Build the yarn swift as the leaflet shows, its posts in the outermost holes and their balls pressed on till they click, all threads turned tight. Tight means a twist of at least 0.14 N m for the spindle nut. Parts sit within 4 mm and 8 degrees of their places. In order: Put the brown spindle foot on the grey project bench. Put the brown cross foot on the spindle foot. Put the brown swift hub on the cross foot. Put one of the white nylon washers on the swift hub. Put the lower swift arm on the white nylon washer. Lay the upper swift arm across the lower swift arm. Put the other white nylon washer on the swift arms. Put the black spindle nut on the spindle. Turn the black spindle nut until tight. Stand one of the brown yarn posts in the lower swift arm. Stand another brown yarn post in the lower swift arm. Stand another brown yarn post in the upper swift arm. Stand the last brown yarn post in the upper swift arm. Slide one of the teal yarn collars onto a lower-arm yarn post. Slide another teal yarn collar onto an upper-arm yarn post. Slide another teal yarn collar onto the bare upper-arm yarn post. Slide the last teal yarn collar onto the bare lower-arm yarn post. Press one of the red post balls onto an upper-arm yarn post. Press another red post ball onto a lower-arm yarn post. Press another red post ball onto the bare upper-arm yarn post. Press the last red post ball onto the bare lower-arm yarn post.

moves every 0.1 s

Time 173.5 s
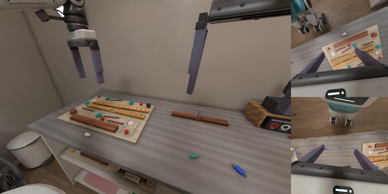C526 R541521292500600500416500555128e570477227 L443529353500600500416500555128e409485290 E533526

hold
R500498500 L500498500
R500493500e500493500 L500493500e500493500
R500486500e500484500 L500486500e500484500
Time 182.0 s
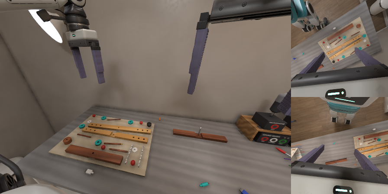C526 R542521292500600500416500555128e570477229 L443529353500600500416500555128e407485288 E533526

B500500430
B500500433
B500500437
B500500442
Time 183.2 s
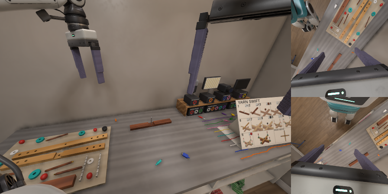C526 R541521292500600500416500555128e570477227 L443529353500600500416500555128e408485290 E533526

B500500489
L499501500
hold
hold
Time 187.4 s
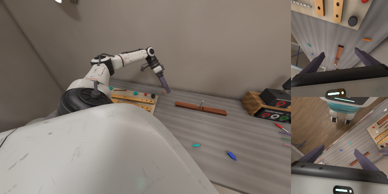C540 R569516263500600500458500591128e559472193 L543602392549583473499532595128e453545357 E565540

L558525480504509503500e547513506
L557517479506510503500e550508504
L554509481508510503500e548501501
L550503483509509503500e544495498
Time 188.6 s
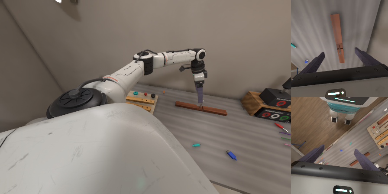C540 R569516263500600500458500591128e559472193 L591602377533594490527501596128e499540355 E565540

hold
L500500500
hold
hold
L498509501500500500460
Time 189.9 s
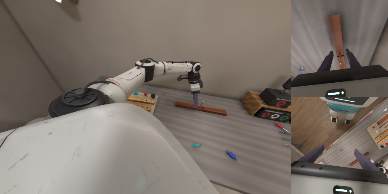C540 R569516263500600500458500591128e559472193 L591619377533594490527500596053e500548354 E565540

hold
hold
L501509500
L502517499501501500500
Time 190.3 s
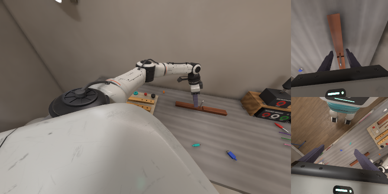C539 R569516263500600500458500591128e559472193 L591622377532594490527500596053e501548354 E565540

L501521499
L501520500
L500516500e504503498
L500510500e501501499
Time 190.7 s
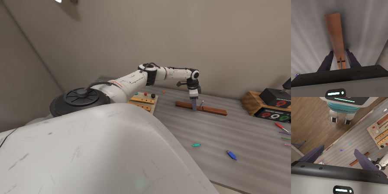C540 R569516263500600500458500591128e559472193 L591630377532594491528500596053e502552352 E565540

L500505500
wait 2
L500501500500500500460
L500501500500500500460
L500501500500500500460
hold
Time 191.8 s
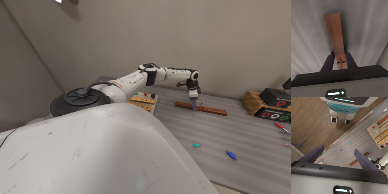C540 R569516263500600500458500591128e559472193 L592630376533594490528500596039e503552352 E565540

hold
hold
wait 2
L500488501
L500475501
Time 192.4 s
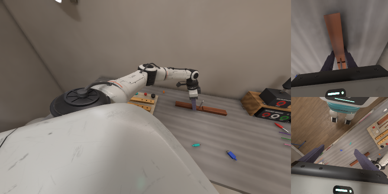C540 R569516263500600500458500591128e559472193 L591629377532594491528500596039e502551352 E565540

L502460499
L501453499
L501459499
L500472500
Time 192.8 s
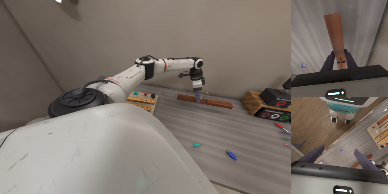C539 R569516263500600500458500591128e559472193 L591612377533594491528500596039e500544354 E565540

L500486500
hold
hold
B500500499
B497500492
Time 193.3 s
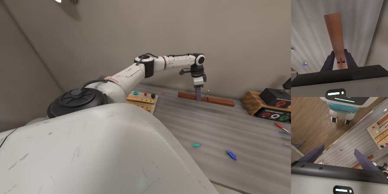C540 R569516263500600500458500591128e559472193 L591608377533594491528500596039e500543354 E565540

B491500479
L501498498 B485500464
R499499497 B479501451
L501498498 B475502441
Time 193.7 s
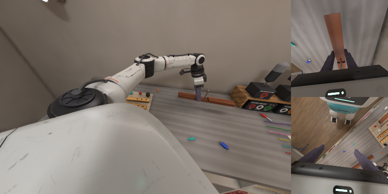C540 R569516263500600500458500591128e557472190 L592608376533594490528500596039e502543353 E565540

B472502434
L500499500 B471502430
R500500499 L501499500 B471502430
B472502432
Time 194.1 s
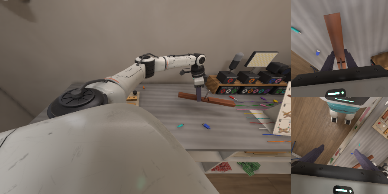C539 R569516263500600500458500591128e559472193 L592608376532594491528500596039e501543354 E565540

L500499500500500499500 B475501438
L499499501 B478501448
R500500501 B483501460
L499500501e498497501 B489500473
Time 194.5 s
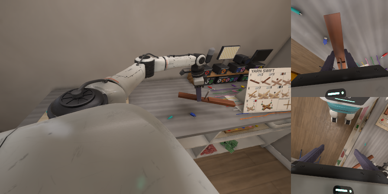C539 R570516263500600500458500591128e559472193 L592608376533594491528500596039e500543355 E565540

R500501502 L499500501e497497501 B495500487
L499500502e497498501 B493500491
B481500482
L500498499 B466501467
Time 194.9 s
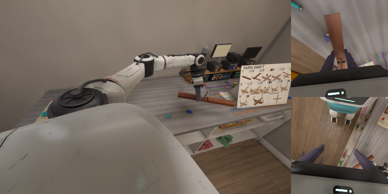C540 R569516263500600500458500591128e558472192 L591609376533594490528500596039e499542354 E565540

L500495496 B453502454
B446502447
R499499499 B445503446
L500500500 B450503450
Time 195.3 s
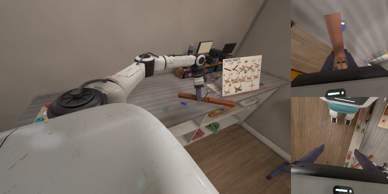C539 R569516263500600500458500591128e555472190 L592608376533594491528500596039e500542353 E565540

R500500501 B459502459
B473501473
L500501502 B489500489
R502501503 L499501503 B500500502
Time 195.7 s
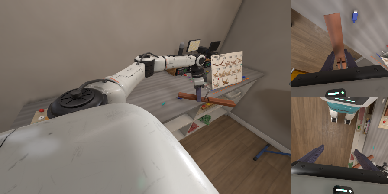C539 R570516263500600500458500591128e559472193 L592608376533594491528499596039e500542355 E565540

L500501502 B505500513
B508500523
R498500500 L499499500 B509500532
B511500541
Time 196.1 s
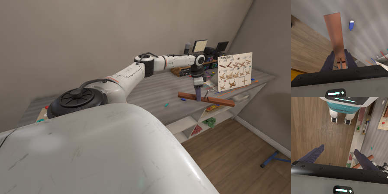C539 R569516264500600500458500591128e559472193 L591608377533594491528500596039e500542355 E565540

L499500501 B513501549
B515501556
B517501562
L499499500 B519501568
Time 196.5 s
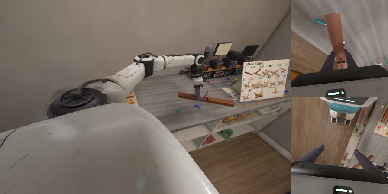C540 R569516264500600500458500591128e559472193 L591608377533594491528500596039e499542355 E565540

L499499500500499500500 B520501572
B521501576
B521502578
L500499501 B522502579
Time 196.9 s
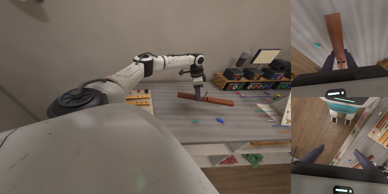C539 R569516264500600500458500591128e559472193 L591608377533594491527500596039e499542355 E565540

R499500501 B522502579
B521502578
B520501575
B520501571
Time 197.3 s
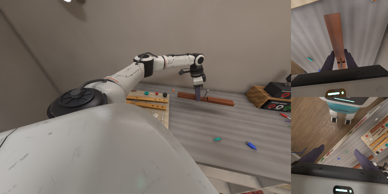C540 R569516264500600500458500591128e560472196 L591608377533594491527500596039e496542355 E565540

L500499499 B519501567
B517501561
B515501554
L500499499 B513501546
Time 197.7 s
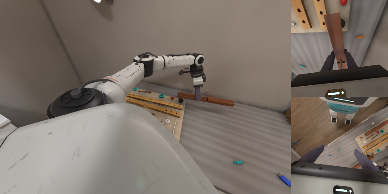C540 R569516264500600500458500591128e560472195 L591608377533594491527500596039e497542355 E565540

R500499499 L501499499 B510500538
B508500530
R500500498 B505500520
L501498499 B503500510
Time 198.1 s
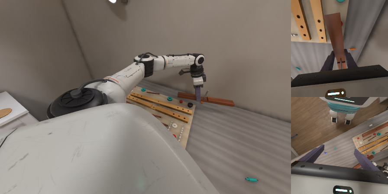C540 R569516264500600500458500591128e559472193 L591608377533594491527500596039e499542355 E565540

L501499498500501500500
L501499499
hold
hold
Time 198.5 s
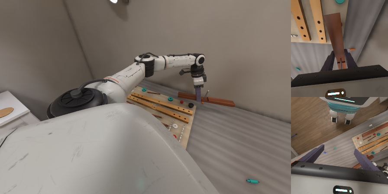C540 R569516263500600500458500591128e559472193 L591608377532594491528500596039e500542354 E565540

E498500
E481500
E451500
E421500
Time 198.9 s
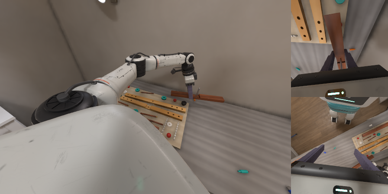C540 R567516268500600500451500587128e561472197 L580608383533594493521500598039e491542354 E561540

E403500
E407500
E432500
hold
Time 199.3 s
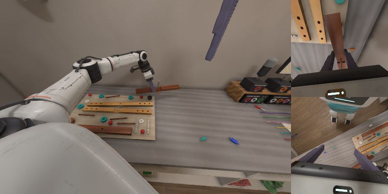C540 R546516291500600500420500560128e569472224 L513608401533594507480500598039e442542339 E537540

hold
hold
hold
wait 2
L500497499
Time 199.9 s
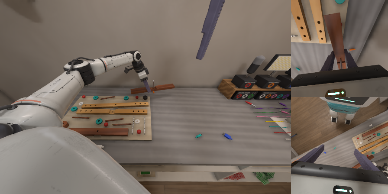C540 R544516293500600500418500558128e570472226 L507608402533594508477500597039e439542337 E536540

L501488498
L503480494500499500500
L510489478500497500500
L516504462500495500500
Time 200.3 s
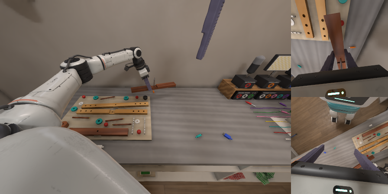C540 R544516293500600500418500558128e570472226 L509603397532594509475499597039e436540337 E536540

L520513453500494500500
L521514451499494499500e487501497
L521514451499494499500
L521513452499494500500
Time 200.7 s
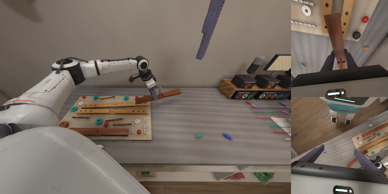C540 R544516293500600500418500558128e570472226 L517609379531594512466499594039e429541335 E536540

L521513451499494500500
L522513451499494499500
L521513451499494499500
L521513452499494500500e519505503
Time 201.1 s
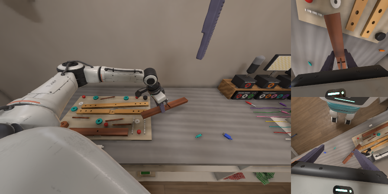C540 R544516293500600500418500558128e570472226 L528616355530594515456499590039e433544336 E536540

Re500500500 L521514452499493500500e524504504
L521514452500493499500
L520513453500494499500
L519511456499495499500
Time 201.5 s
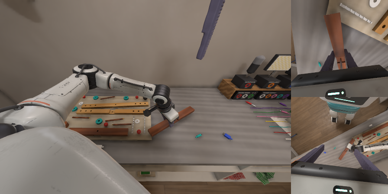C540 R544516293500600500418500558128e570472226 L537622334529594519447499585039e445547337 E536540

L515509465499496500500
L510507476500497500500
L506505489
L504504498
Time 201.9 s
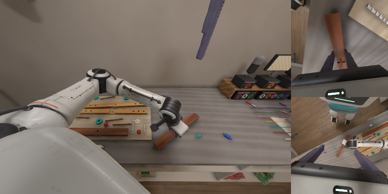C540 R544516293500600500418500558128e570472226 L542625323527594520443499582039e454551337 E536540

hold
L501500501
hold
hold
hold
